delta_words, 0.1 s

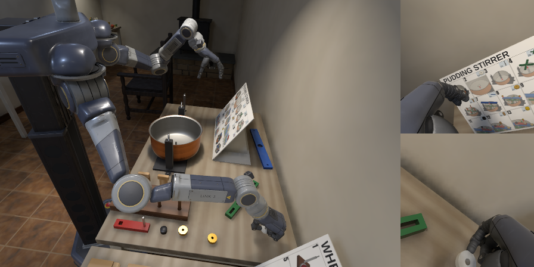R 270 661 381, 0 100 0, 99 0 -10, 15, tips 17 22 107, 18 62 108, 6 43 67, -10 41 59, -22 40 54. L 73 352 1007, 0 100 0, -97 0 -24, 96, tips 15 10 124, 24 -101 125, 6 -104 125, -10 -40 68, -21 -39 61. Base. Camera 696, 4 57 82, 100 -7 0

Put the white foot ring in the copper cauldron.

R left 16 up 6 away 21 ccw 1 close 3t500501499i501496499m500500500r500500500l500500500 L left 17 down 12 away 10 tipnear 1 cw 2 close 21t500487500i500513500m500512500r500500498l500500498 B500500500
